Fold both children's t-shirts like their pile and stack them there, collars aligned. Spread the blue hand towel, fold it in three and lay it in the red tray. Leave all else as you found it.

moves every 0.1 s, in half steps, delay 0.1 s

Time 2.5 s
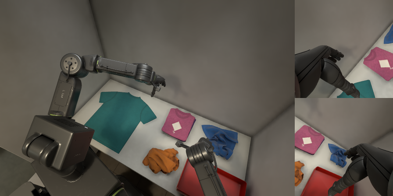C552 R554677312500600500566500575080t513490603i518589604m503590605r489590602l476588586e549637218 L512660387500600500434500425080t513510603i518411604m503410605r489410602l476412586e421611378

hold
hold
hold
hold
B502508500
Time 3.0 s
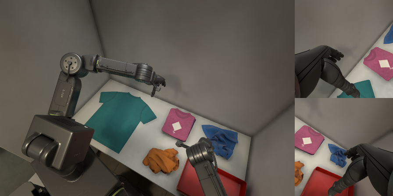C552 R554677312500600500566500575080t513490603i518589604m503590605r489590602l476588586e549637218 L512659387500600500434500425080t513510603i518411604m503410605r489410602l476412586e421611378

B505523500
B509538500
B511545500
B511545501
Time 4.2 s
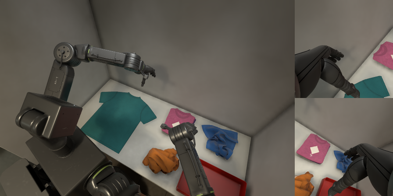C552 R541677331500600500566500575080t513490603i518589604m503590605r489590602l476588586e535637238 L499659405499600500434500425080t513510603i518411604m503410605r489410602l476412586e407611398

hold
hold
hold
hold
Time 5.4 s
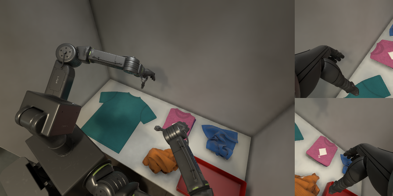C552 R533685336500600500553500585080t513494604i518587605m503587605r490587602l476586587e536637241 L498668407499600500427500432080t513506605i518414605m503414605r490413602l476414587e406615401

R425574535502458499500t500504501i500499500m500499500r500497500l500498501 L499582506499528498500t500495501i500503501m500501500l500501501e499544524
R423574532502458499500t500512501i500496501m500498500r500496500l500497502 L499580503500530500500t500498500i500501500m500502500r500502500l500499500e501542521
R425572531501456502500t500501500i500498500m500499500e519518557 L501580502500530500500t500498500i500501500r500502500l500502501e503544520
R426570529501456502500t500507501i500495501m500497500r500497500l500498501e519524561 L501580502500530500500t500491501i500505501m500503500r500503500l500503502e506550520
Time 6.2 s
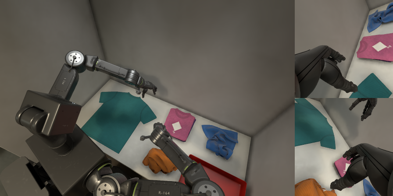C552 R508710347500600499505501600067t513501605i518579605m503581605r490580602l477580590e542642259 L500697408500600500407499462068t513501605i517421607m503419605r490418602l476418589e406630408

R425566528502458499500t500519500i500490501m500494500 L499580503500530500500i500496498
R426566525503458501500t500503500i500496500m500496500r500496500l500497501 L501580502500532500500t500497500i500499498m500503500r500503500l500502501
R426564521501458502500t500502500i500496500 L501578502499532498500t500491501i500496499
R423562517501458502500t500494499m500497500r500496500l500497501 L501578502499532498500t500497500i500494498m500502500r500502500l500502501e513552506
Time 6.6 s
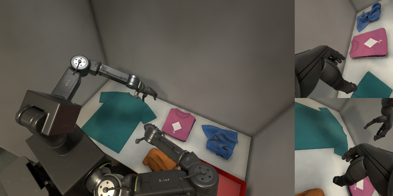C552 R496722352501600500480500598051t513510605i518573606m503575605r490576602l477577591e543647273 L500711409500600500402500480065t513499604i517421607m503422605r490421602l476420590e407639411

R420562512500456500500r500498500 L501578502499532498500i500500499m500502500r500502500l500502501
R418562504500458500500t500500499i500498500r500498500l500497501 L501578502500532500500t500501500i500506500m500503500r500503500l500503501
R415560496500458500500t500503500i500499500r500498500 L501578502502532499500t500498500i500504500m500501500
R412560491501458502500t500510500i500496500m500498500r500496500l500496500e479538572 L500578500502532499500t500489500i500502501m500503500r500502500e508552502
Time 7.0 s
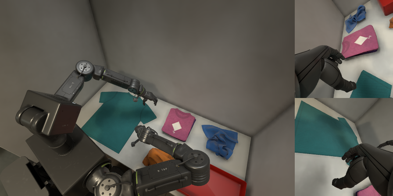C552 R484732354500600500458501591053t513507604i518572606m504573605r490573602l477574592e542654286 L501723410500600499400500497061t513496604i517420606m504425605r490424602l476423591e409649412

R409558486501458502500t500502500i500497500m500496500 L500578500502532499500t500498500i501500500r500502500l500501500e511582495
R408558482500458500500t500508500i500496500m500497500r500496500l500496500 L502576499502534499500t500499500i500505499m500504500r500504500l500503500e514590492
R405556477500458500500t500499500i500498500r500498500l500499500 L501578502500534500500t500499500i500501500m500501500r500502500l500501500
R403556473500458500500t500501500i500496500m500495500r500496500l500497500 L500578500500534500500t501488499i500501501m500502500r500501500l500501500
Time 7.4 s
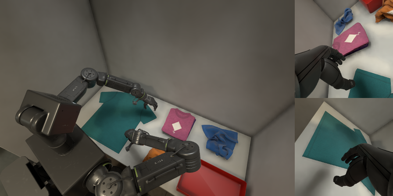C552 R467743352500600500435500576041t513514604i517567606m504569605r490568602l477569592e538661299 L501738410500600500402500519052t513491605i517425606m504428605r490428602l477427592e411662411

R401556470501458502500t500504500m500498500 L500578500500534500500t500499500i500502500m500502500r500502500l500502500
R405552469501458502500t501512498i500493499m500497499r500496500l500497500 L502574499502534499500i500506499m500503500r500503500l500503500
R418544471501464502500t500501500i500498500m500497500 L500562500502530499500i500507499
R437534475500472500500t500505499i500496499m500496499 L499548498502522499500t500498500i500496500
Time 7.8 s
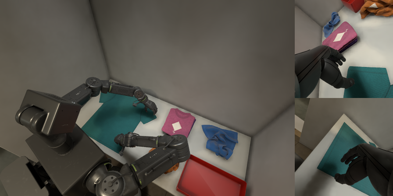C552 R450753347500600500418500557030t513521604i517562605m504566605r490564602l477566592e530670310 L502752410499600499408500538046t513488605i517428605m504431605r490430602l477429592e414677408

R462520484t499494501i500502500m500498500 L499528498502514499500t500501500i500501500
Li500503500
Rm500500501
Rt500498500 L500498496500500500500
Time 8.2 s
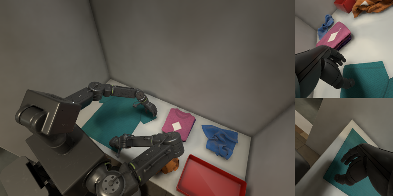C552 R444757345500600500413500549034t512516604i517563605m504563605r490563602l477566592e525674316 L502757411500600500411500546046t513489605i517430606m504431605r490431602l476429591e417683404

hold
hold
L499498498
hold
R498498497
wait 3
R499510498502498499500 L498508497
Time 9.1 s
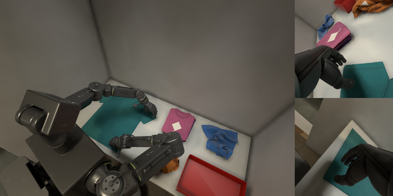C552 R444756345500600500413500549035t512515604i517563605m504563605r490563602l477566592e525674316 L502757411500600500411500545046t513490605i517431606m504431605r490431602l476429591e417683404

R499524498 L498520497
R499536498 L500534496
R499542498 L501540497502500499500
R498540497 L501538497
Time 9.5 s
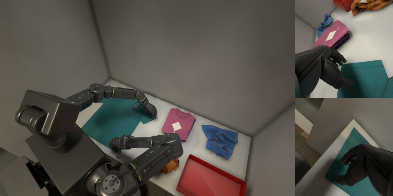C552 R444761345500600500412500548035t512515604i517563605m504563605r490563602l477566592e525676316 L502761410500600500411500546046t513490605i517431606m504431605r490431602l476429591e418685403

R498534497 L500532496
R499522498 L498520497
R499512498 L498512497
R499506498
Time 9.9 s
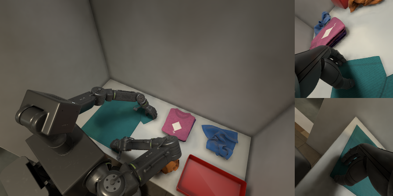C552 R444766344500600500412500548035t512515604i517563605m504563605r490563602l477566592e523681315 L502766410500600500411500546046t513490605i517431606m504431605r490431602l476429591e420689400

L499502498
hold
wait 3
R500504500t500501500r500499500l500498500 Lt500499500r500502500l500502500
Rl500499500 L497504499i500501500m500501500r500501500l500501500
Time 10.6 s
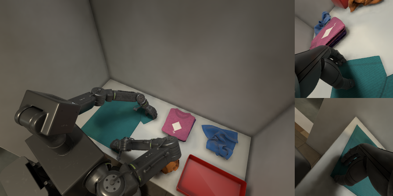C552 R443766345500600501412500548035t512515604i517563605m504563605r490563602l477565592e523682315 L502766410501600500411500546046t513490605i517432605m504431605r490431602l476430591e421690399

R499504498t500502500i500499500m500499500l500498500 Lt500498500i500502500m500502500r500502500l500502500
R499504498t501506499i500498500m500499500r500495500l500495500 L496504500t500492500i500504500r500505500l500505500
R497504499t501514497i500494499m500497499 Lt501482497i500509499m500504499
Rt502523494i500488498m500494499r500496500l500496500 L493504500t502471492i500516497m500508498r500505500l500504500
R497504502t503528489i500484496m500491498r500497500l500497500 L491502501t503467487i500520495m500512497r500505500l500505500
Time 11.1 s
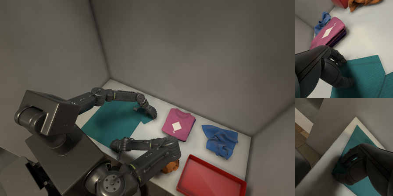C552 R443766345500600501412500548030t513519604i517562605m504562605r490560602l477561592e523682315 L502766410501600500411501546041t513486605i518433605m504433605r490435602l476434592e420690399

R496502500t503523490i500485496m500491498r500496500l500496500 L489502502t502478491i500516496m500511498r500507500l501506500
R494500501t502514494i500488497m500493499r500495500l500495500 L490500504t501491497m500508499r500508500l501508500
R493500500500500500500t501511495i499489497r500495500l500495500e497506499 L491498501t501497501i499508499m500505501r500507500l500507500e500494504
R494502501t501513494i499487496m500494499r500495500l501495500e498510497 L489500502t501495499i499509498m500504500r500505500l500505500
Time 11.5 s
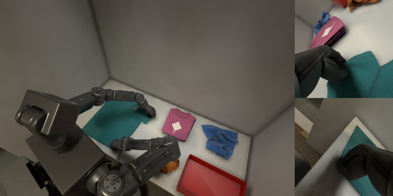C552 R443767345500600501412500548000t514539599i518552603m504552603r490554602l476556592e523682315 L501767411500600500411500546000t514459597i518448603m504446602r490443602l477441592e419690400

R494502501r500496500l501496500 L489500502t501494498i499510497m500505499r500504500l500504500
R494502501t502516492i499485495m500494498r500497500l500497500 L490500504t501490496i499513496m500506499r500504500l500504500
R492502503t502517491i499484495m500494498r500498500l500498500 L490500504t502487494i499515495m500507498
R492502503t503518490i499483494m500493498r500498500l500498500e497508499 L490502504t502485492i500516494m500508498r500503500l500503500
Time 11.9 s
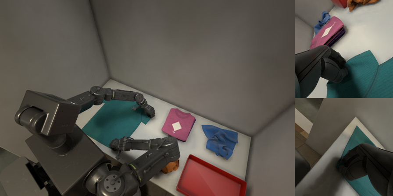C552 R442767345500600501412500548000t514539600i518552604m503550603r490550602l477551592e522683315 L500767411500600500411500546000t514459598i517448604m504448603r490449602l477447592e418689401

Rt503520489i499482493m501492498r500498500l500498500e497508499 L490502504t503483490i500518493m500509497r500503500
R494504501t503522487i499481492m501492497r500497500l500498500 L491502501t503482490i500519493l500502500
Rl500498500 L491502501t503482489i499519492m501509496l500502500
R497504502m500492497 Lt502481489i499520492m501507497r500502500l500502500
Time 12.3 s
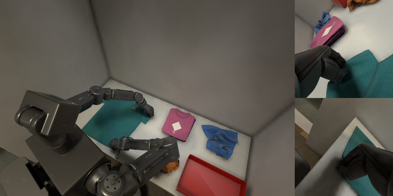C552 R441766346500600501412500548000t513539600i514551605m504548604r490547602l477548592e522685315 L498766412501600500411500546000t514458599i518448605m503452604r490453602l477451592e417689401

L494504501i498521492l500502500
Ri503480492l500499500 Lt502481489
Rt505523487r500499500 Lt502482489m501506498r500502500l500502500
L496502498i493518492r500502500l500502500
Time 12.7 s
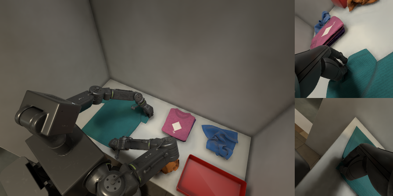C552 R440766346500600501412499548000t512539600i514551605m503548604r490545602l477547592e522685315 L498766413501600500411500546000t514455598i523452605m503454603r490455602l476453592e417689402

R497504499m501492496l500499500e500508496 Lm500507497
Rt504524486i502479491m501491496r500499500e499510494 Lt502483489
Lr500501500
Rr500499500 Lm501507497l501501500
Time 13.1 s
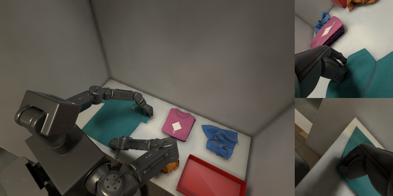C552 R440766346500600501412499548000t514540601i518551605m503548605r490544602l477546592e522685314 L497766413500600500411500546000t513455598i522452605m503454603r490457602l476455592e417688402

Rr500499500l500499500
Rm501490495 Lt503482489i494519491
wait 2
R499498498 L496490500m501508497r500501500
R499492498 L492476503l500501500
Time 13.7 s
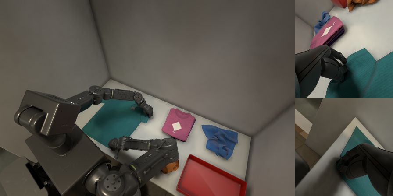C552 R440766347500600501412499548000t514540601i520549605m504548605r490544603l477545592e522686314 L497766413500600500411500546000t513454599i522452605m503454604r490457602l477456592e417688402

R496482500 L487456506i494520491
R491474501 L481442507t504482488r500501500
R489472502 L474438511
R488474503r500499500e499494506 L470442512i495521490m502508496
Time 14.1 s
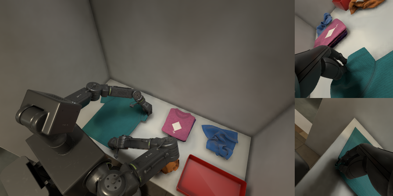C552 R439763347500600500412500548000t514540601i520549605m504548605r490544603l477545592e522684315 L495759414500600500411500546000t513454599i521452606m502455604r490458602l477457592e413684405

R487476506499500498500e497496507 L463448516l500501500
R483478506498500497500e492502510 L459454521499500498500
R479480508496500493500e484500520 L452458525498500497500e451474519
R476482510494500490500e477502524 L444462528
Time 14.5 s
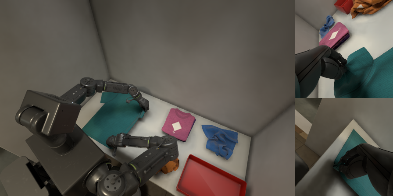C552 R437759348501600500412501548000t514540601i520549605m504548605r490543603l477545592e521684316 L489751417501600500411501545000t513454599i520451606m504454604r490459602l477458592e405679410

R475486513493500488500e473500529 L439466531498500497500
R474488511494500487500e470498531 L437472532497500495500
R476492510494500487500e468498532 L439480531497500495500
R478494509494500487500 L441488530497500495500
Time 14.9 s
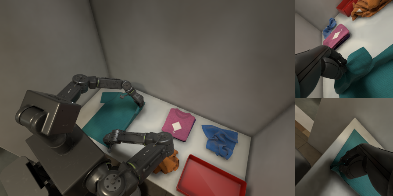C552 R433757350508600496413509548000t514540601i520549605m504548605r490543603l477545592e517684320 L479745423504600499411504545000t513454599i520451606m504454605r490459602l477458592e394675413

R479498508494500487500 L441498530497500495500
R479500508495500489500 L441508530497500495500
R479506508494500490500 L441520530496500493500
R479510508494500490500e467512518 L441526530496500493500
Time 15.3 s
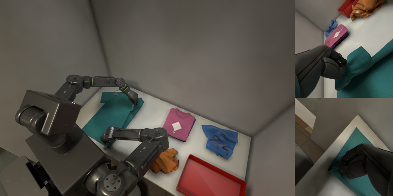C552 R430757352515599492414517548000t514540601i520549605m504548605r490543603l477545592e511683326 L470745428507600497411507545000t513454599i520451606m504454605r490459602l477458592e385676413

R480512510494500490500e465522512 L444532531496500493500
R481512507495500489500e468524508 L444536528496502493500
R483514506495500489500e468524508 L450540526497500495500
R484516505495500489500e468522508 L454542524497500495500
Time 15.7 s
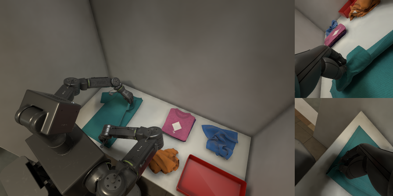C552 R427759354521597488415524547000t514540601i520549605m504548605r490543603l477545592e505686329 L460750434511599495412512545000t513454599i520451606m504454605r490459602l477458592e380680411

R485518507494500490500e468524506 L459548521499500494500
R487520506495500492500e469526503 L464550518
R489520505497500492500e473526498 L472548513500500496500
R492516503499500494500e479524497 L479538508
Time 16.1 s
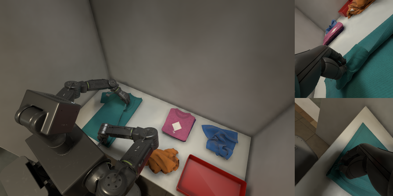C552 R424762356528595485417532546000t514540601i520549605m504548605r490543603l477545592e500690330 L452759438515599493412516545000t513454599i520451606m504454605r490459602l477458592e380685409

Re486516497 L489522505
R499504498499500498500
hold
hold
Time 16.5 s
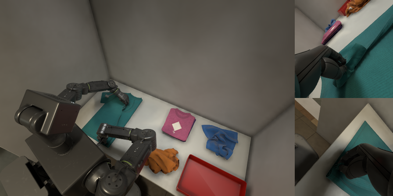C552 R423764356530594484418534545000t514540601i520549605m504548605r490543603l477545592e497693329 L450764440516598492412517545000t513454599i520451606m504454605r490459602l477458592e381688408

hold
L501498497500500500500
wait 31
R501498497501500502500t503521488i496482493m500491496e503508493
R501498497502500503500t502517491i497485494m500492497e506516487 Lt503489494i497517493m500506497r499498500l500498500
R501498497504500507500t501510495i497488496m500494498r500502500l500502500e512522481 Lt501505502i498507497m500499499r499493500l499494500
